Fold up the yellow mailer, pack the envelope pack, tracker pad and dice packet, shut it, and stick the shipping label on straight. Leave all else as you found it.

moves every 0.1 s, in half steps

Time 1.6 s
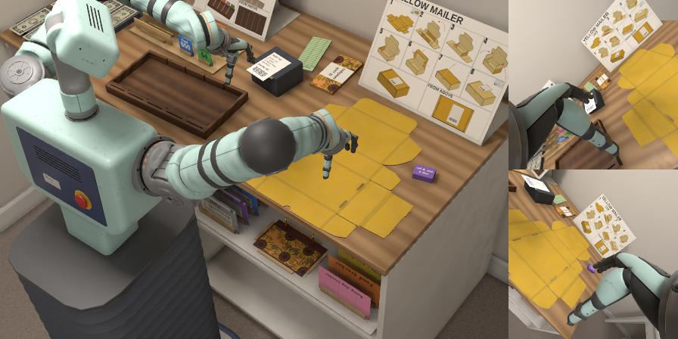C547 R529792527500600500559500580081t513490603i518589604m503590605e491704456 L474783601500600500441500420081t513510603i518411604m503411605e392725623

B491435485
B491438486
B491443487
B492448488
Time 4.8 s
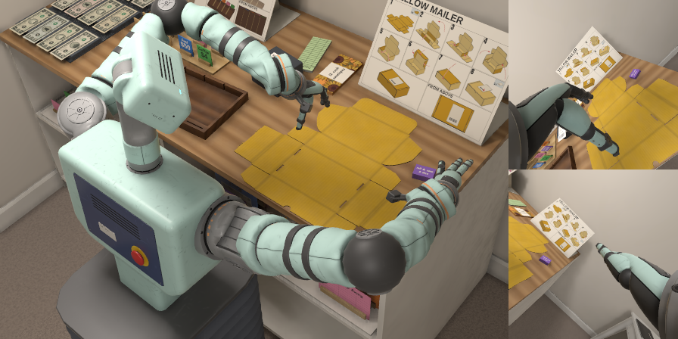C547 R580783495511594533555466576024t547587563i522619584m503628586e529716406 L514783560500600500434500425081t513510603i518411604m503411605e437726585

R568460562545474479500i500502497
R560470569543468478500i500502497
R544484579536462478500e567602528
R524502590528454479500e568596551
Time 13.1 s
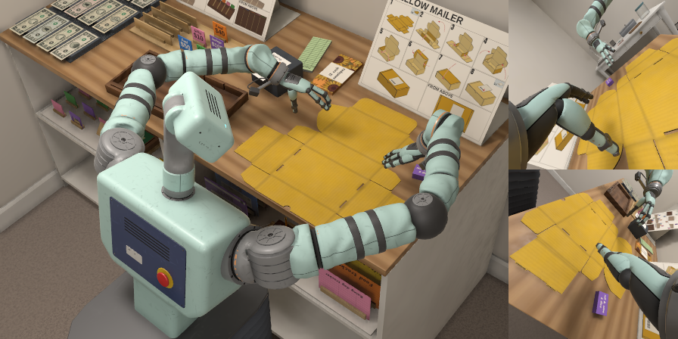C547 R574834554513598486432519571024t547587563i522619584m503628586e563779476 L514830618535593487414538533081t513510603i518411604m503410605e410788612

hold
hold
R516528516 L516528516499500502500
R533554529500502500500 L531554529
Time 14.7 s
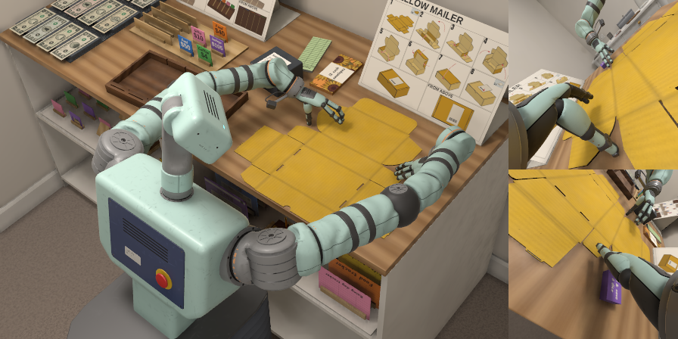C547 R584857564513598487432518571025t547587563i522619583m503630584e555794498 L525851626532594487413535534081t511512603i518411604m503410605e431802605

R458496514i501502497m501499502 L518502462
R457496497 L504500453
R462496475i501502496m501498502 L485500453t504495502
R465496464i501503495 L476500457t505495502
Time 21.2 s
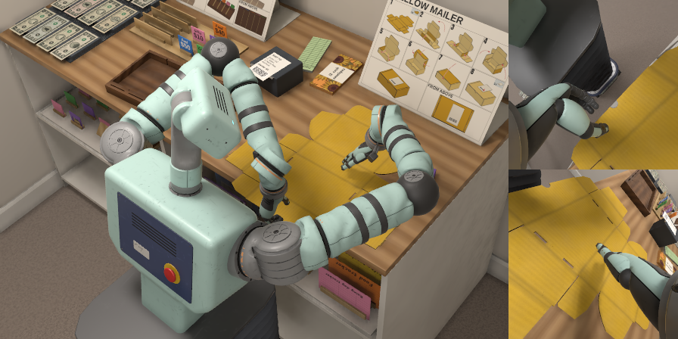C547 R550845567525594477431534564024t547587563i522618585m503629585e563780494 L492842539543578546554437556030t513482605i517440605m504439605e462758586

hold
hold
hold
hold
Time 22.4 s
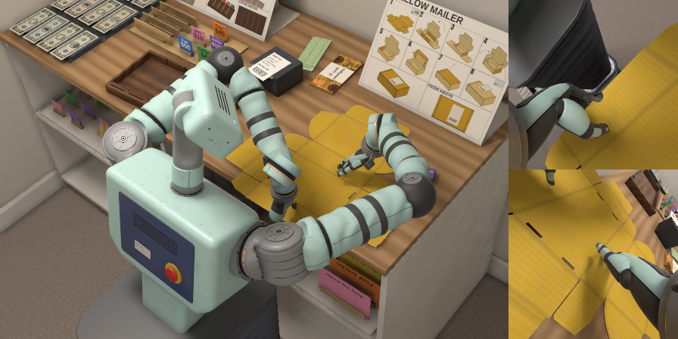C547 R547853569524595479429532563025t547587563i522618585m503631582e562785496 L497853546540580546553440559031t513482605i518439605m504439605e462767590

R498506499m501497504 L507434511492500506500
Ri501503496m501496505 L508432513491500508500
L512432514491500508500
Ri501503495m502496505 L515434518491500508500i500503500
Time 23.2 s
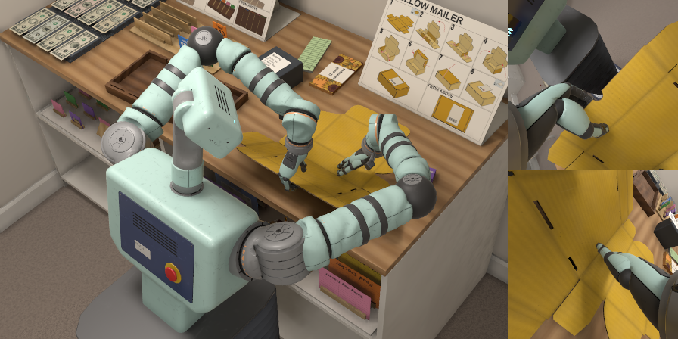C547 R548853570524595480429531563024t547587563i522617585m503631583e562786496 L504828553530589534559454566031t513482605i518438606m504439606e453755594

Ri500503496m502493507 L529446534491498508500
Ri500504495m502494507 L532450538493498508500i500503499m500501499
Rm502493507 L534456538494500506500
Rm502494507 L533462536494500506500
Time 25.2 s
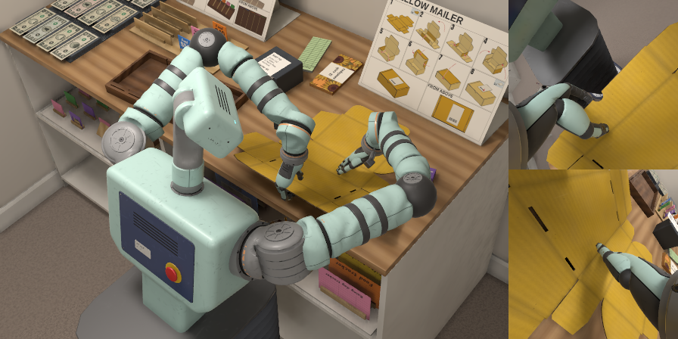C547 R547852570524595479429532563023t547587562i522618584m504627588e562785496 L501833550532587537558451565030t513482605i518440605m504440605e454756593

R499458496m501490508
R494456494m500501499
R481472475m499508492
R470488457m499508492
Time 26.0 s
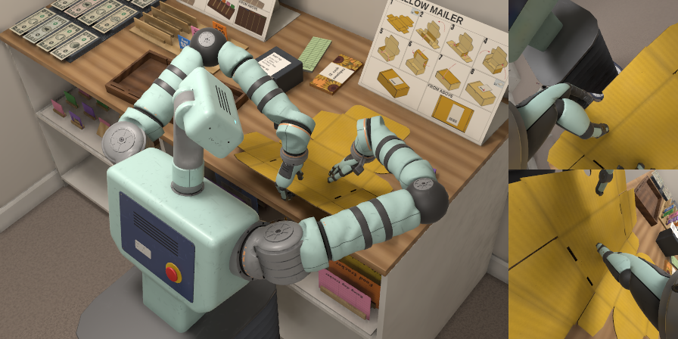C547 R540846557526594478430534562023t547587562i522617586m504628585e566779486 L501832550532587537558451565030t513482605i518440605m504440605e454756593

R498522499i501503496 L493514496503500497500
R497522501 L490528493506500494500
R498526499i500503495 L487532489507500492500
R498528499i500503496 L487532488506500494500m499501500
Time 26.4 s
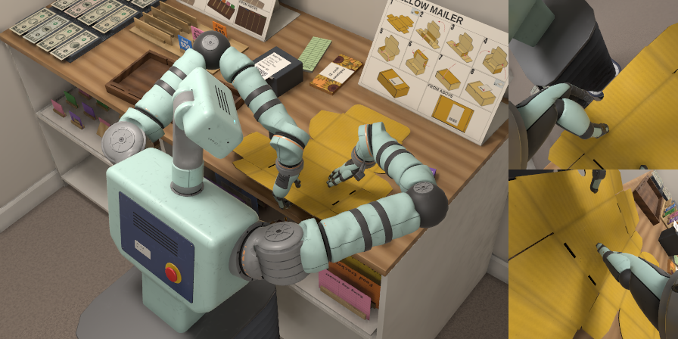C547 R540850557524595479429532563025t547587562i523619583m504629585e566782487 L499839548536584541555445563032t513482605i518438605m504439605e456757592

R498530499m500499501 L494530494
R497530501i499502497m500499502 L497524501i500502500
R497526501i498498501m500499502 L501520504497500501500
Ri498501497 L504518508495500503500i499504500
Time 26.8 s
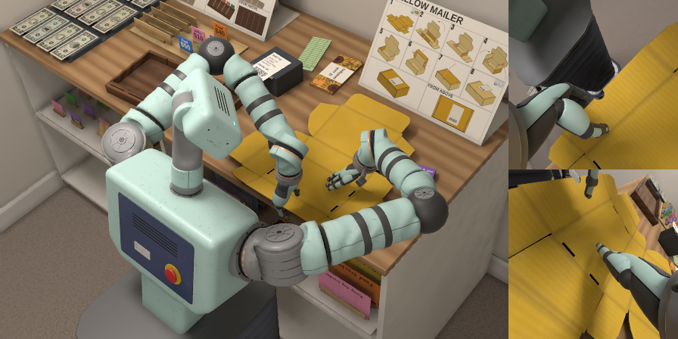C547 R540853557522596481428529563027t547587562i524620582m503632581e566784486 L499845548536584541556445563033t513482605i518436606m503438606e458761592

Ri497498500 L504510508i499505500m500503500
Ri498501497m501497505 Li499506500
Ri498499499 Li499507500
Ri499499498m502495507 Li500508499
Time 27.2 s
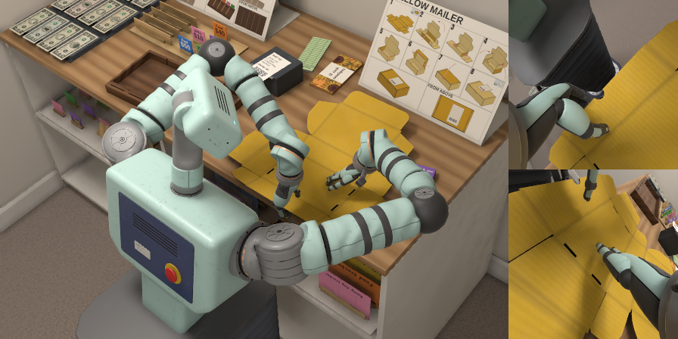C547 R540854557522596481429529564028t547587562i522622578m502634579e566785486 L499846548535584540556446563032t513482605i518437606m503439606e458763592

Ri499497501m503491510 Lm501502499
Ri500499501m503490512 L502494507497500501500i500507499
Rm503490512 L512484521492498506500i499507499
Ri500500501m504490512 L521476534488496511500m500500499
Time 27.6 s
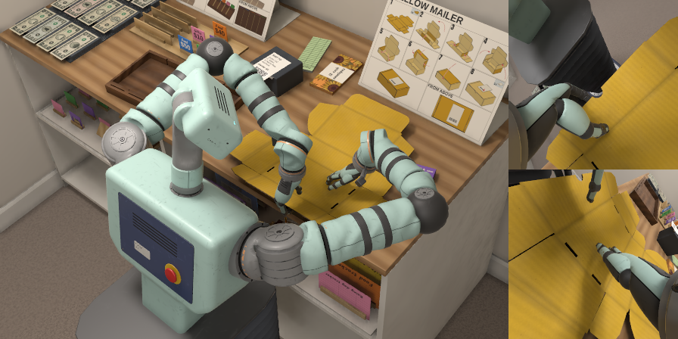C547 R540853558522596482429529564028t547587562i521621578m502633580e566785486 L501844550532587537557451566030t513482605i518438606m504441605e457763594

Ri501500502m504491511 L526476542485498514500m500499500
Ri501499503m505489512 L534480544482500515500i500507499
Ri502499503m505488513 L535488543482500515500
Ri502498503m506488514 L537496543483500514500
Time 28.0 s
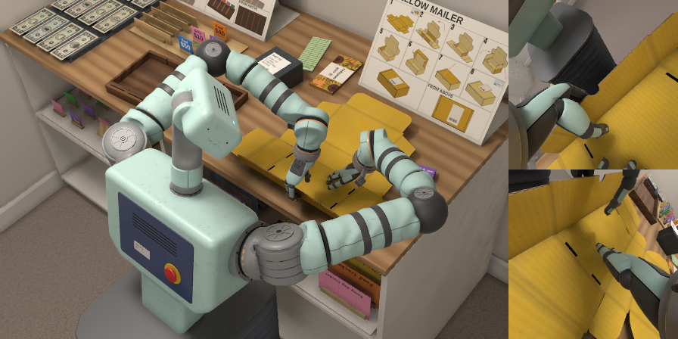C547 R540853558522596482429529565028t547587562i521622579m501633581e566785486 L506842557523594527561465571034t513482605i518437606m504436606e456766596

Ri502498503m506486515 L535504541483500514500m499504500
Ri502498502m507487514 L531510535484500512500i500510498m499505499
Ri502498502m507487514 L524510529489500509500m499506499
Ri501500501m507486514 L518510523492498506500m500506499
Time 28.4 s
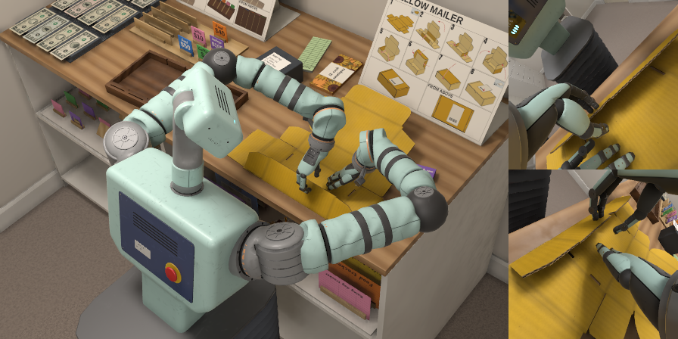C547 R540854558523595481429530564026t547587562i523619582m503632582e566785486 L512844564513598516564479574031t513482605i518441605m503437606e459772594

Ri500501499m506485515 L508506513495500503500m500505499
hold
Rm507484515 L499498502m501504499
Ri499500500m507484516 Li499502499m501503499
Ri499499500m507483516
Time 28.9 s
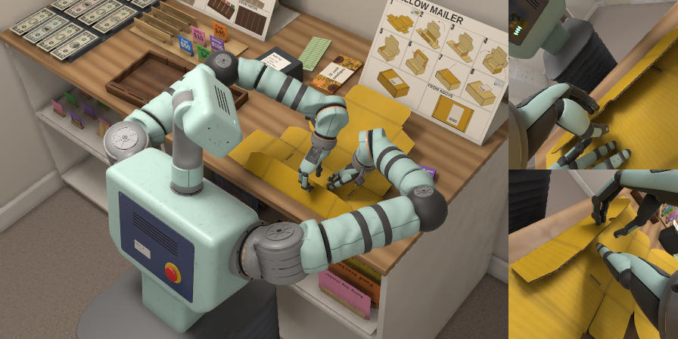C547 R540854558523595481429530564025t547587562i523619584m503631583e566785486 L513845566512598513564482574028t513482605i518444604m503441605e460773594

Rm507482516 L501500504i499500500
Ri500501498m507483516 L502500507500502500500m500502500
Rm507482516 L503502509499502502500i500499501m500502500
Ri501503496 L503502511499502502500i501499501m500502500
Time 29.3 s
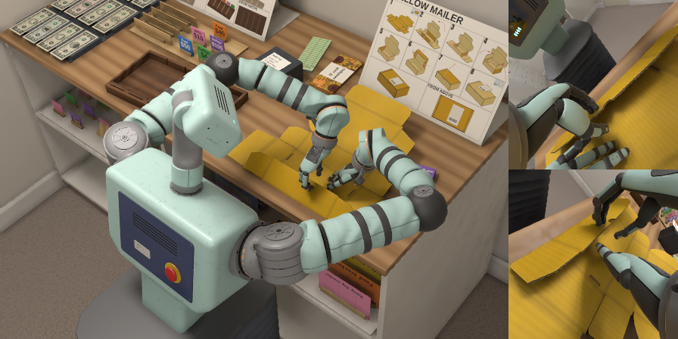C547 R540854558523595481429530564024t547587562i522617586m503630584e566785486 L513845566511599513565483574029t513482605i517442605m503439605e461773593

Ri501504495m508481516 L501504511500504500500i501499500
L501504511500504500500i501499500
Rm508480517 L501504509m501504499
hold
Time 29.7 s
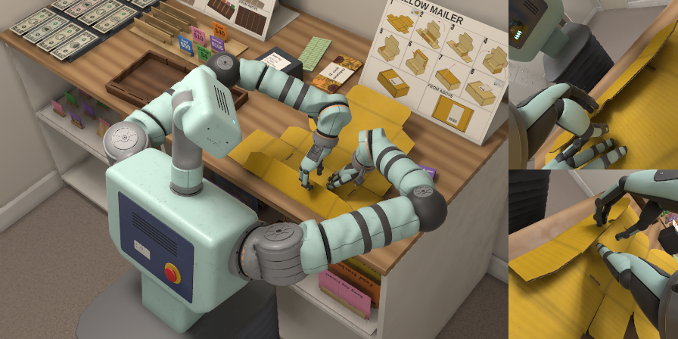C547 R540854558523595481430530564025t547587562i522619584m503630584e566785486 L514845567511599512567484573031t513482605i518440605m503437606e461774593

Rm508480517
Lm501506499
Rm508479517
Rm509479518
Lm501507499
Rm509478518
hold
Li501500500m501508499
Ri500503497
Rm509477518 Lm501508498
Lm501509498
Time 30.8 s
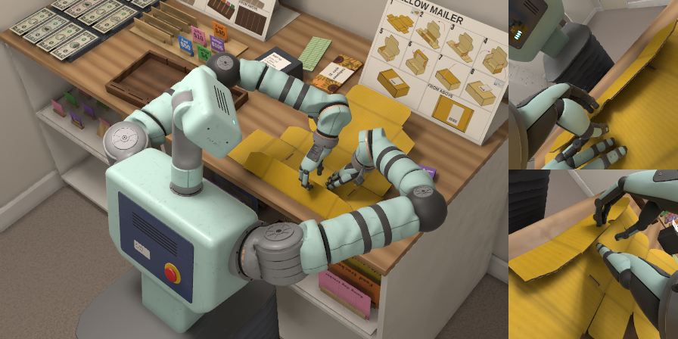C547 R540853558523595481430530564026t547587562i523621581m503630585e566785486 L514845567511599511567484573031t513482605i518439605m503438605e461774593

hold
Li499500500
Ri500499500
Lm501509498
Ri500499501m508477518 Lm500510498
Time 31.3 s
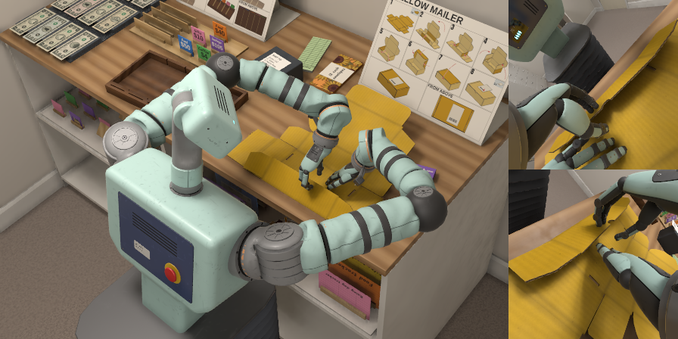C547 R540853558523595481430530565025t547587562i523621581m504629585e566785486 L514845567511599511567484573031t513482605i518439605m504438605e461774593

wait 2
Lm501510498
L499500504
L487490489509498490500m501511498
L472478474518498485500
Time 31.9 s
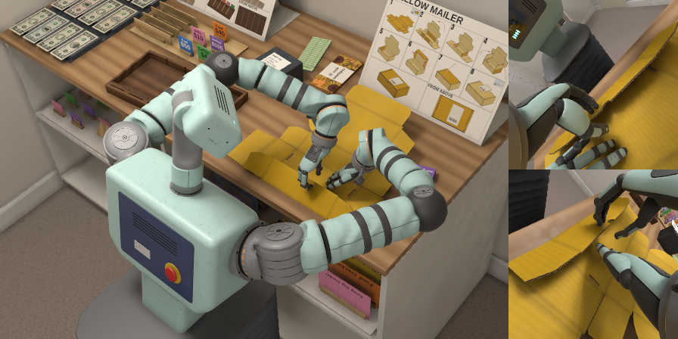C547 R540853559523596481429530564025t547587562i523620582m504629585e566785486 L512845566514598514566480572029t513482605i518439605m504442605e459772594

L462476463519500481500m500506499
L459484458519500481500m500502500
Rm507477518 L460498456521500481500m500498500
L462502461518500485500m500496501
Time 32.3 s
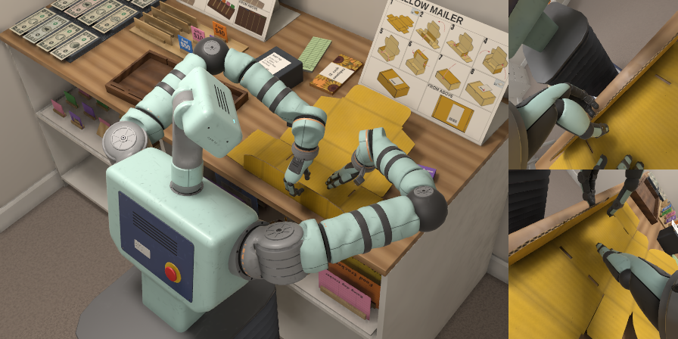C547 R540853559523596481429529564025t547587562i523620582m505629586e566785486 L505842558527591530562459567026t513482605i518439605m504447604e455764596

Rm506477517 L481478481504496495500m500494501
L499452502492490506500m500494501
L507442511488488513500
Rm505478516 L509446511488490513500m499497500
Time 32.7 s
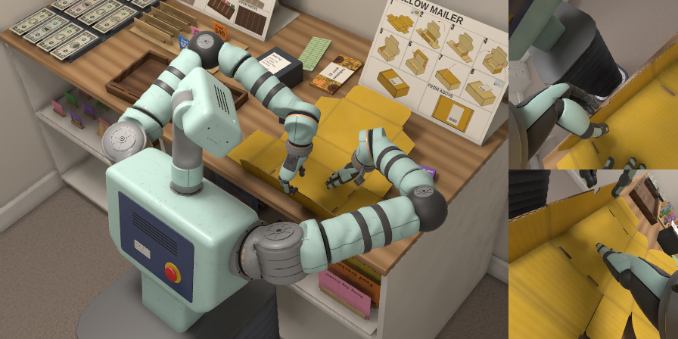C547 R540853559523596481429529564024t547587562i523620582m505627587e566784486 L503834557524592530558462572030t513482605i518439605m504441605e452760597

Rm505479516 L506466506491494508500
L504486501m500499500
Rm504479516
Rm504480516
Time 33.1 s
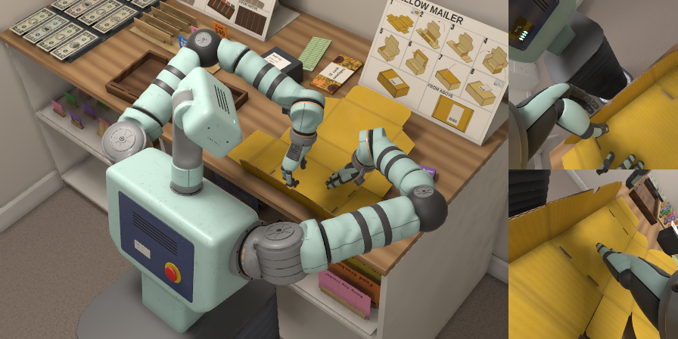C547 R540853558522596481429529564025t547587562i523620582m505628587e566785486 L504830558520594527557467575030t513482605i518439605m504439605e452759597

hold
Rm504481515
L500500500
Rm503481515
L500500500
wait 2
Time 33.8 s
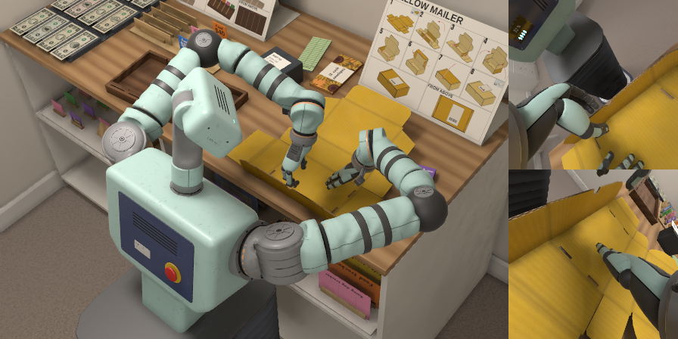C547 R540853558523596481429529564025t547587562i523620582m505628586e566785486 L504830558520594527557466575030t513482605i518439605m504439605e452759597

L492496525496484501500
Rm503482515 L484492550493470502500
L480492557491464503500
L480492557491464503500
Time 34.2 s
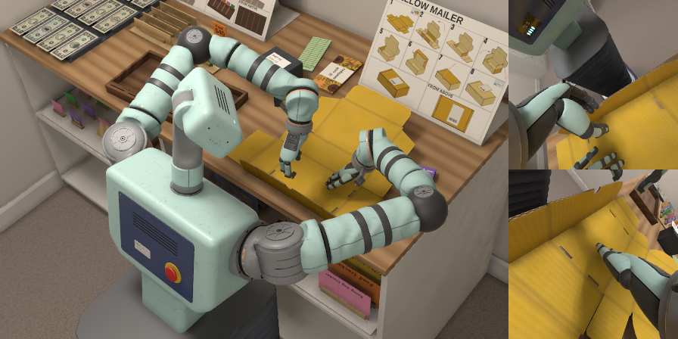C547 R540853558523596481429529564025t547587562i523620582m504628586e566785486 L501829565516595526546470584030t513482605i518439605m504439605e444760603

Rm503482515 L482492557492464504500
R499510496 L482494555492464504500
R494496506490500493500 L482494555491464503500
R488478517490502493500 L482492557491464503500
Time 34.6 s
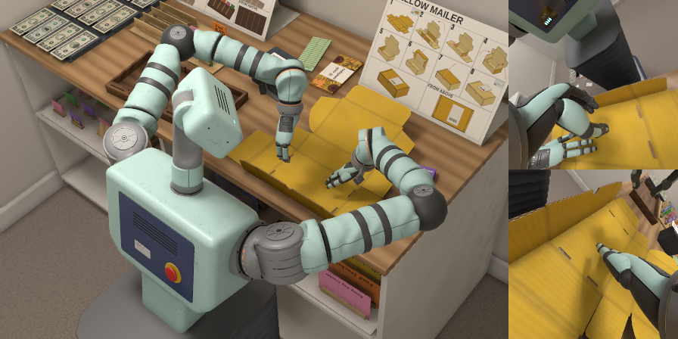C547 R539852559523595480429530564023t547587562i523620582m505625590e566784487 L496828579506598521517478596030t513482605i518439605m504439605e433762609

R489460513493502496500m502485512 L482492557492464504500
R494454500500500500500m500490507 L480492557492464504500
R494478479509502511500m498507495 L479490554492464504500
R496508461516506522500m497514490 L481492553491464503500e465506510
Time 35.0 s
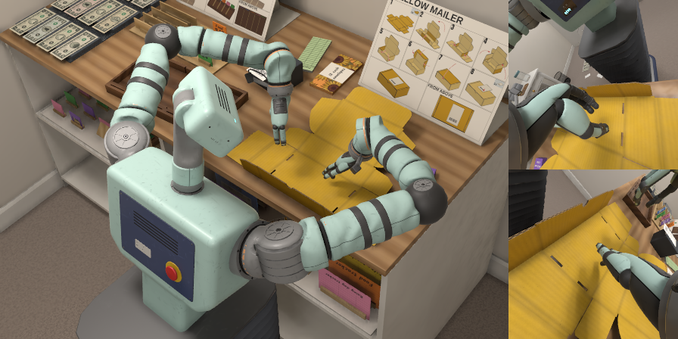C547 R537846559520596481430527566017t547587562i523620582m506612600e566781485 L492827592498599515490485598030t513482605i518439605m504439605e423764612

R498522455519506527500m497514488 L483494553491466501500e470504507
R498526455521504528500m498508492 L486496556493466502500
R498528455523506528500m499503496 L488498557494464500500
R498528455523506528500m500504495 L492500558494464498500
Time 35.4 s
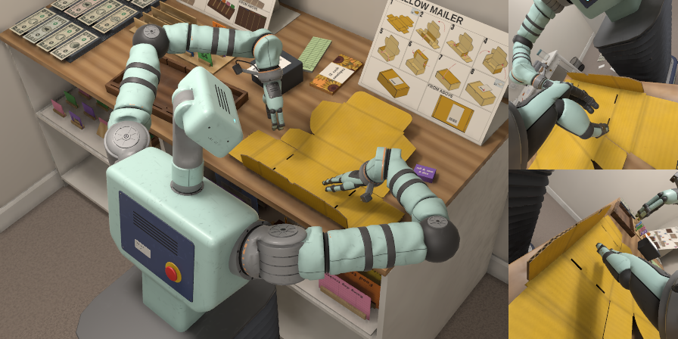C547 R537851551501600494429505570023t547587562i523620582m504624591e569790467 L489826603494600508467491594030t513482605i518439605m504439605e415765614

R498526455521506528500 L498502558494464498500
R497528457519506527500 L503506558497462497500
R497532470515504519500 L507510557498462493500
R497536482510502509500m500503496 L511512556499464491500
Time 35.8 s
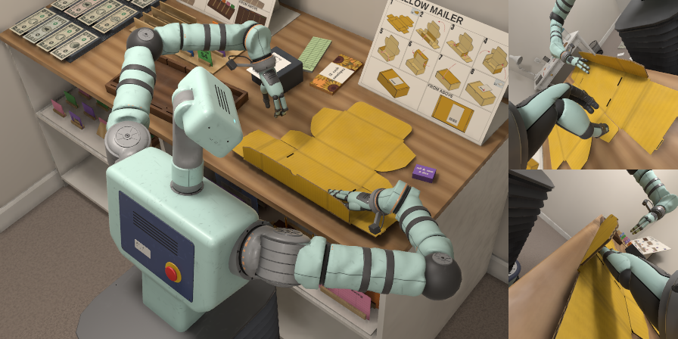C547 R536858542480597511434478572023t547587562i523620582m504626590e568799453 L489828617496600502438496579030t513482605i518439605m504439605e411768615

R498536493503500503500 L513512557501464492500
R498532499 L515512557501464492500
R498528499 L515514557501464492500
R499528497 L516514555501464492500
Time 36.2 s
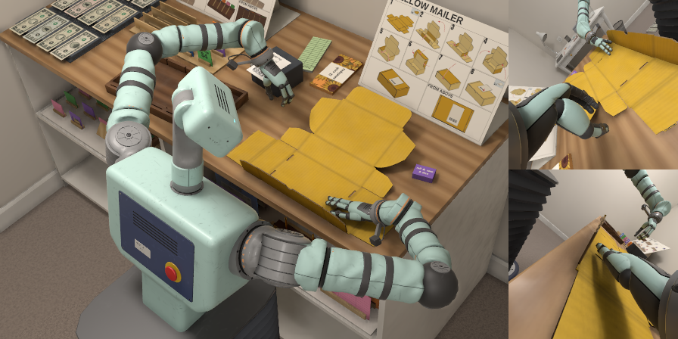C547 R536865542478597513435475572026t547587562i523620582m504630585e567804453 L492831631501600500419501559030t513482605i518439605m504439605e410772616

R496520499m499500500 L517514554501464490500
L518514556501464490500
Rm499498503 L517514558499464491500
R497508501i500497504 L517514558499464489500
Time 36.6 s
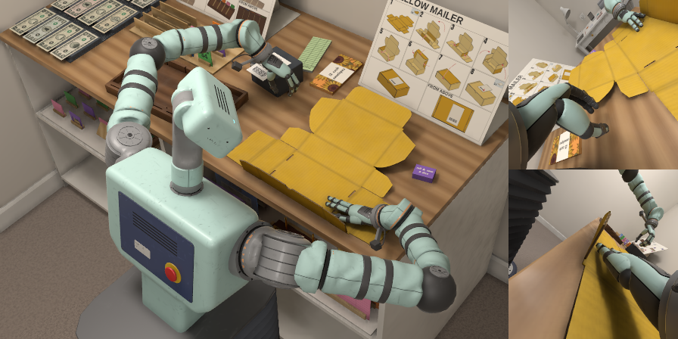C547 R536867541477596515435473571029t547587562i522623578m504633580e567806452 L496834644507600500406507534030t513482605i518439605m504439605e412777616

Rm499496504 L515514557501464490500
Ri500496505m499495505 L513512552501466492500
R498504499i500494507m499494506 L509504530502480494500
Ri500494507m499494506 L504500508
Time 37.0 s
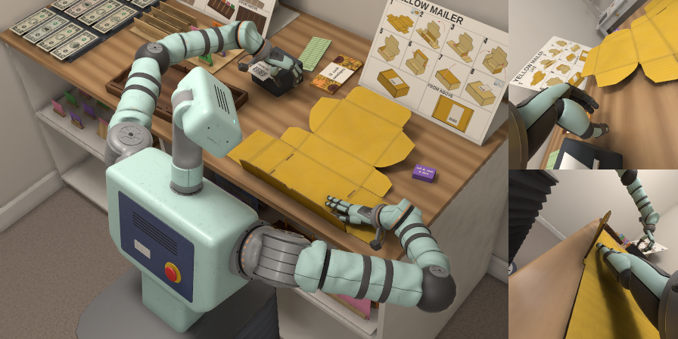C547 R536867542477596515435473571029t547587562i523623578m504633580e567806452 L499837654513599502401512512030t513482605i518439605m504439605e414780616

Ri500494507m499494506
Rm499493506
Ri500494507m499494506 L498496499500498500500
Rm499494505
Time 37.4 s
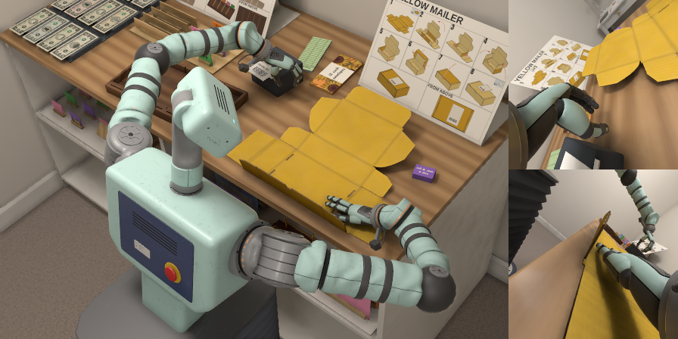C547 R535867542476596515435473571028t547587562i523623579m504633580e567806452 L499837655513599503401512511030t513482605i518439605m504439605e414780616

Ri500493507m499493506 L501498498t503498500i500496500
Ri500493508m499492508 Lt523488498i501481499m500491502
Ri500492509m499492509 Lt540470488i503462493m499465501
Rm499491509 Lt540454474i504454484m500448492
